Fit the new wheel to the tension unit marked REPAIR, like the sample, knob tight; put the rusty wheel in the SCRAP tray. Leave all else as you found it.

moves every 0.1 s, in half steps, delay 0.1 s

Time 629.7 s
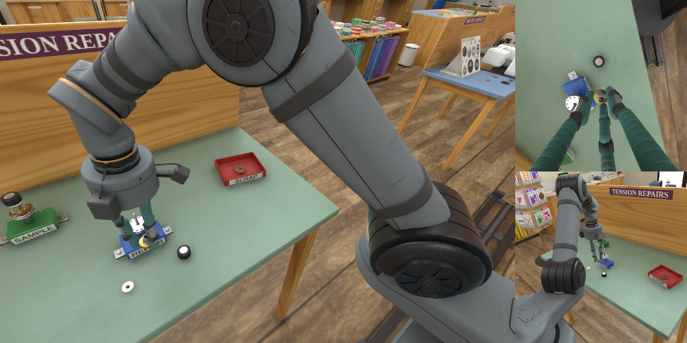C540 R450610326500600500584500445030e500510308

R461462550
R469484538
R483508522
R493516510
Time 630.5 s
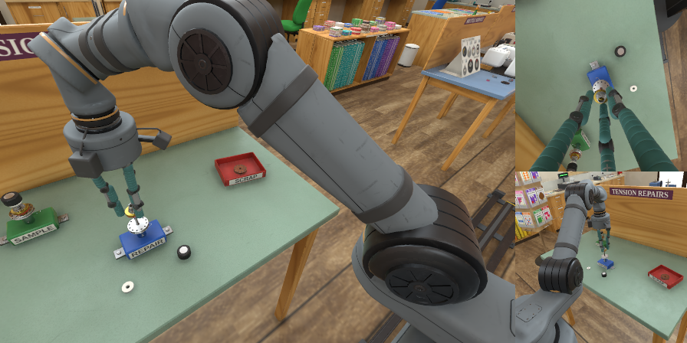C540 R441603338500600500584500445030e494518313

hold
R502504501
R500506500
R500510500
R500510500
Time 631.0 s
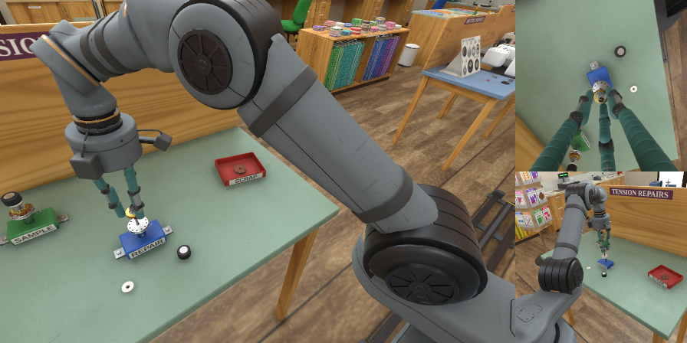C540 R441605338500600500584500445030e494518313

R500512500
R500512500
R500512500
R500510500
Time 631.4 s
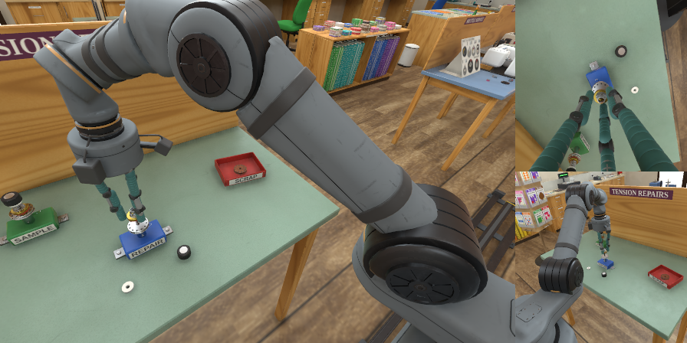C540 R441607338500600500584500445030e494519314

R500510500
R500510500
R500510500
R500510500
